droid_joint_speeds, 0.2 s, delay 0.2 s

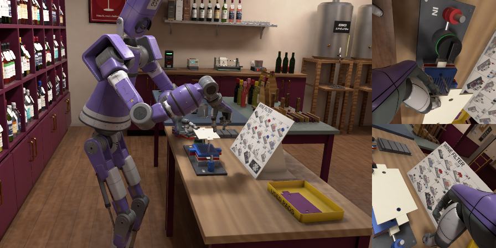R joints 55 24 -20 92 58 -90 -30, 522 -127 213, 0 0 -100, 52 86 0, 27, tips 15 18 124, 15 76 125, 7 43 74, -10 40 66. L joints 38 43 -77 133 -14 -66 -111, 376 35 147, 92 -39 0, 3 6 100, 0, tips 15 -40 124, 24 -52 125, 7 -54 125, -10 -43 56. Torso joints 508. Base. Camera 772 -1634 618, -25 94 -25, 96 27 4

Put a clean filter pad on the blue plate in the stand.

[0.00, 0.00, 0.00, 0.00, 0.00, 0.00, 0.00, 0.72, 0.000, 0.000, 0.000, 0.000, 0.000, 0.000, 0.000, 0.000, 0.000, 0.000, 0.000, 0.000, -0.04, 0.01, 0.00, -0.06, -0.06, 0.09, 0.06, 1.00, 0.000, 0.000, 0.000, 0.000, 0.000, 0.000, 0.000, 0.000, 0.000, 0.000, 0.000, 0.000, 0.000, 0.000, 0.000, 0.00]
